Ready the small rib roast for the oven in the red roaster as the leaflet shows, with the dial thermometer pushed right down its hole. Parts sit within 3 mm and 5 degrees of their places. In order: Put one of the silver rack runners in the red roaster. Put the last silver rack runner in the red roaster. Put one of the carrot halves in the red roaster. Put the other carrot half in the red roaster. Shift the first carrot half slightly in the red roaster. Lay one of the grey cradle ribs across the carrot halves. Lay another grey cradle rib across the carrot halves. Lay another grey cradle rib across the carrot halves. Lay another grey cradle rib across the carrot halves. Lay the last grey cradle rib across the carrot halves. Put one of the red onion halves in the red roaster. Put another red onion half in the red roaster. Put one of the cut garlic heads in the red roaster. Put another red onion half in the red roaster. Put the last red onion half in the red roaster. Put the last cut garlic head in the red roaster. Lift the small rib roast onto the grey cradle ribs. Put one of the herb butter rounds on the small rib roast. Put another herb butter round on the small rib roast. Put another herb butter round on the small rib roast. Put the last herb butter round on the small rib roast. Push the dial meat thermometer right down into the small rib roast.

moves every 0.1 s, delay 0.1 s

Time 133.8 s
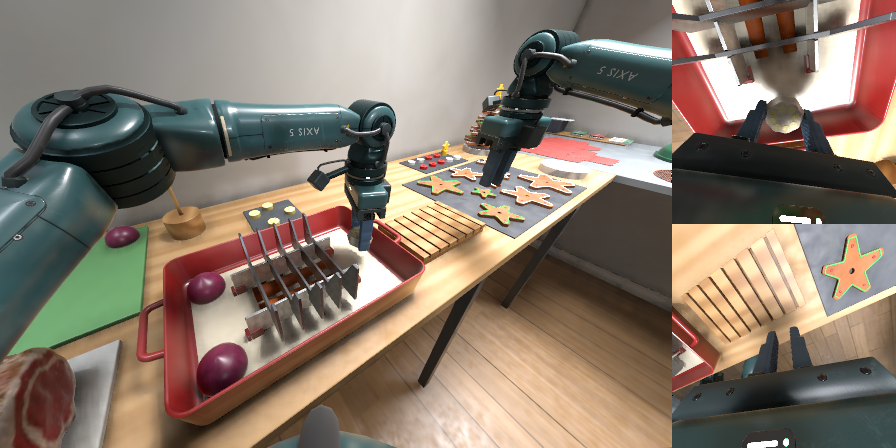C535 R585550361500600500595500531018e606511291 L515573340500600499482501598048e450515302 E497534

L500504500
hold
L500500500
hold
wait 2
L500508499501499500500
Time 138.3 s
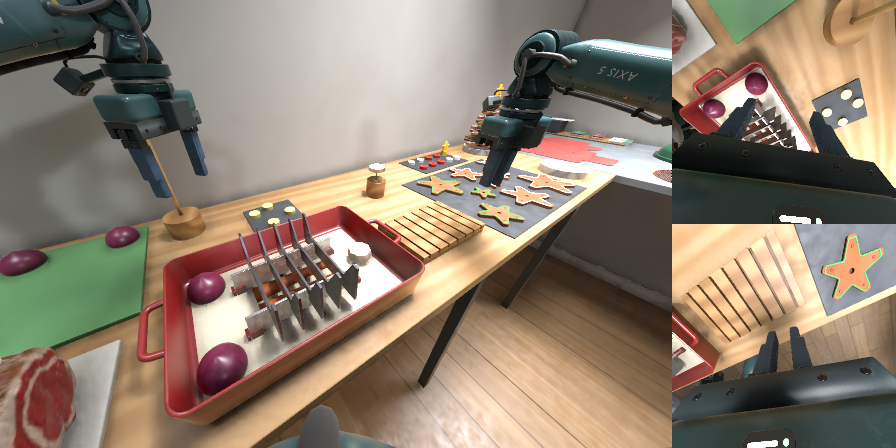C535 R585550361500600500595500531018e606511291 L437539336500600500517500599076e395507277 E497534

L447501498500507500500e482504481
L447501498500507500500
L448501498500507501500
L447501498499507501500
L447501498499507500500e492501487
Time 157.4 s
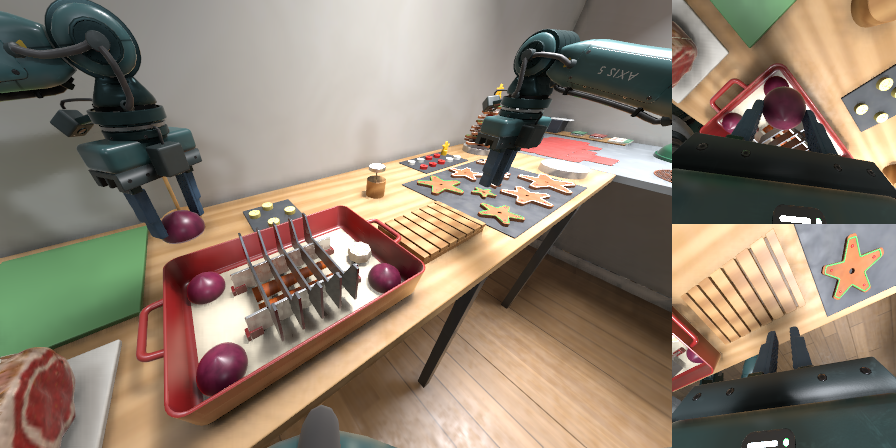C535 R585550361500600500595500531018e606511291 L445550324499600500531500595056e392505271 E497534

L550501527500495500500e543491531
L550501527500495500500e545494529
L550500527501495499500e547497527
L550500527501495499500e549500524
L549500526500495499500e552502521
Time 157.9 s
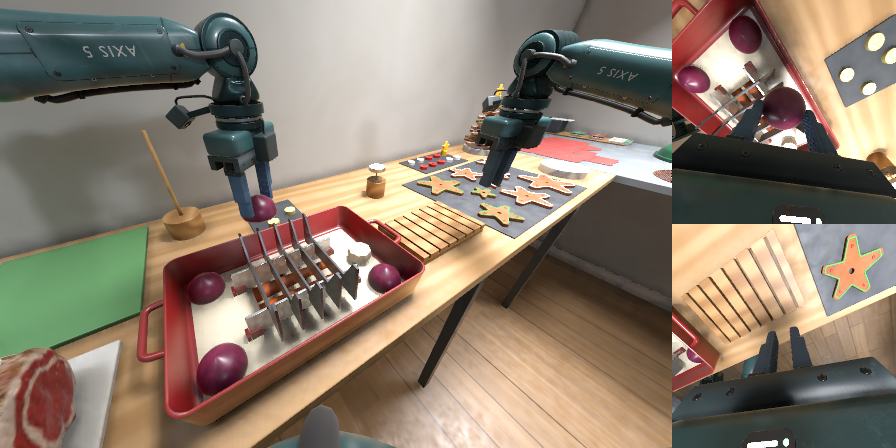C535 R585550361500600500595500531018e606511290 L471550338500600499521501598056e415501288 E497534

L550501526500495500500
L549501527501495500500
L548503526501495500500
L540513522501496499500
L528526516
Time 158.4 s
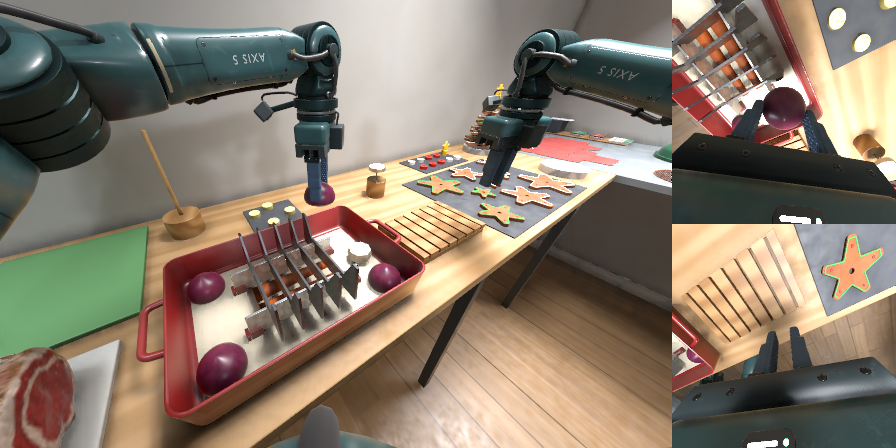C535 R585550361500600500595500531018e606511291 L497550352499600499512501599056e446505298 E497534

L514536510501499500500
L504539504
L500534501
L499525501
L500514500
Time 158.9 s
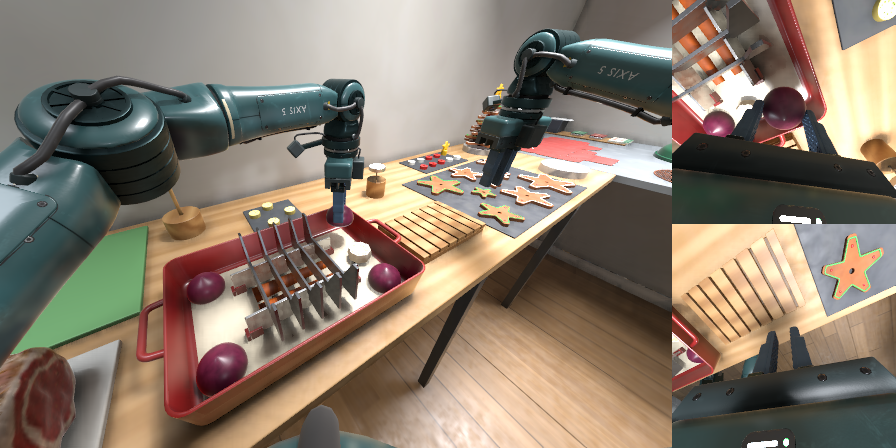C535 R585550361500600500595500531018e606511290 L504567356500600500510500599056e452514302 E497534

L500506500
hold
hold
hold
L499507500499499500500
L498514501
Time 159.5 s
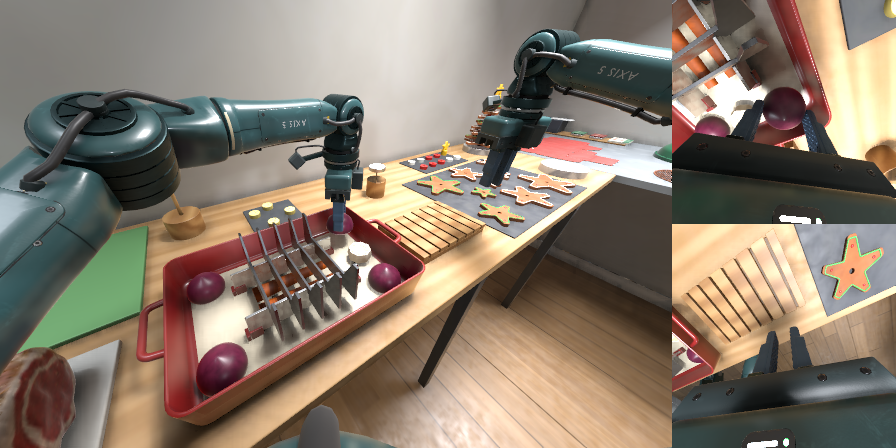C535 R585550361500600500595500531018e606511291 L504571356500600500510500599056e452515302 E497534

L498519501
L500519501
L500516500500500499500
L500512500
L500507500500500500497
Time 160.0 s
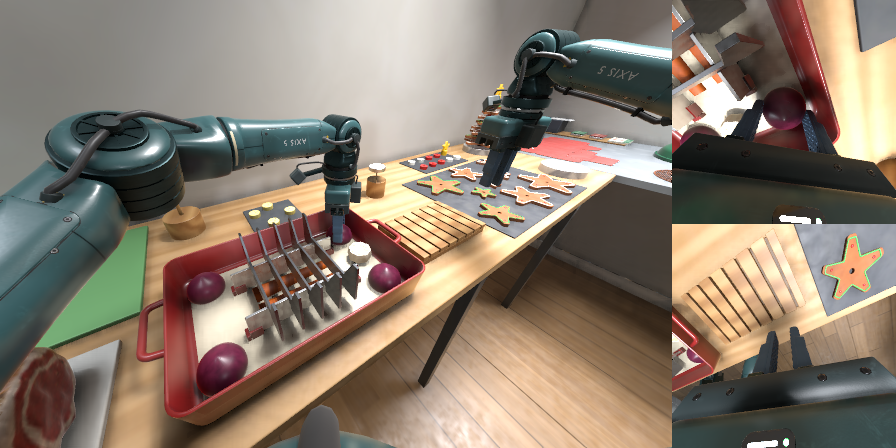C535 R585550361500600500595500531018e606511291 L504580356500600499509501600056e450519304 E497534

hold
L499507500
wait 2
L500504500
L500501500499500501506
hold
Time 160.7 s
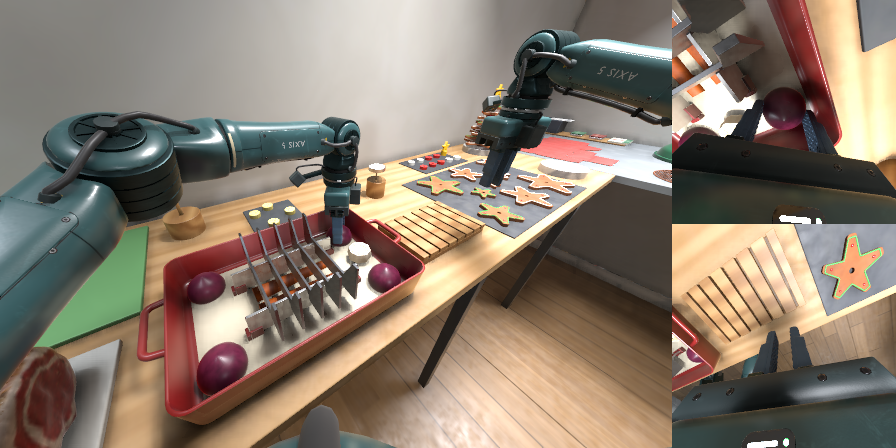C535 R585550361500600500595500531018e606511291 L504580356501600500509500600056e450520304 E497534

L500500500
hold
hold
hold
L500492500
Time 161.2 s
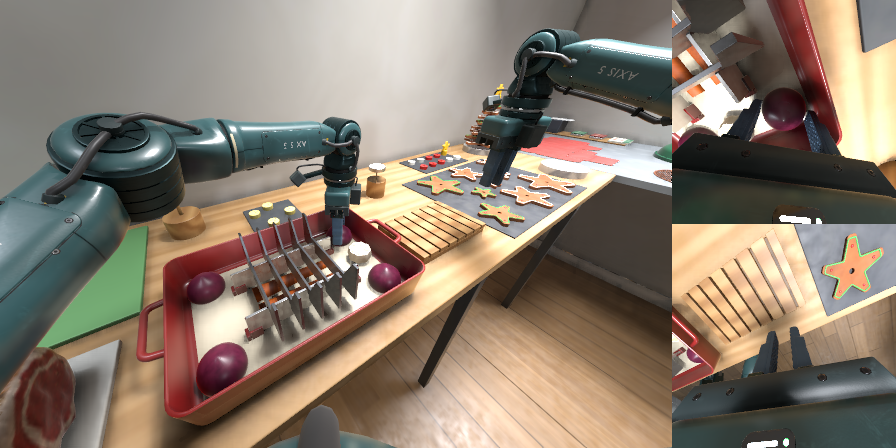C535 R585550361500600500595500531018e606511291 L504580356500600499509501600062e451520304 E497534

L499482500e503489497
L498470500
L494461501
L486458503500499499500
L477461505500497500504
